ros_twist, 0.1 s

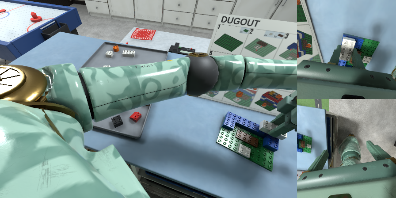R 339 -323 296, 0 0 -100, -63 -78 0, 110. L 614 -46 59, 0 1 -100, -96 -29 0, 30. Base. Head 50 51. Camera 191 57 445, 41 48 -78, 76 -65 0

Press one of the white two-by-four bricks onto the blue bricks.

right_twist: {linear: {x: 0.000, y: 0.000, z: 0.000}, angular: {x: 0.00, y: 0.00, z: 0.00}}
right_gripper: {position: 0.110}
left_twist: {linear: {x: 0.000, y: 0.000, z: 0.000}, angular: {x: 0.00, y: 0.00, z: 0.00}}
left_gripper: {position: 0.021}
cmd_vel: {linear: {x: 0.000, y: 0.000}, angular: {z: 0.00}}
head: {pan: 0.00, tilt: 0.00}
